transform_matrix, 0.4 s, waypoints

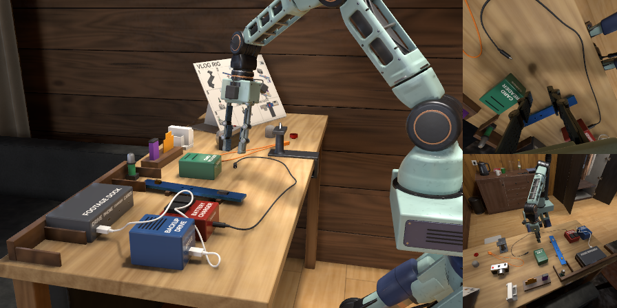R 521 -211 111, 7 19 -98, -93 38 0, 40. Base. Camera 201 1081 506, 24 -92 -30, -97 -25 -1
matrix: -0.372 -0.925 0.071 0.521 -0.907 0.379 0.185 -0.211 -0.198 0.005 -0.980 0.111; gripper: 0.040
base: 0.000 0.000 0.000

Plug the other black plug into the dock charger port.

matrix: 0.063 -0.998 -0.014 0.540 -0.978 -0.064 0.198 -0.330 -0.199 0.001 -0.980 0.091
base: -0.001 0.000 0.000
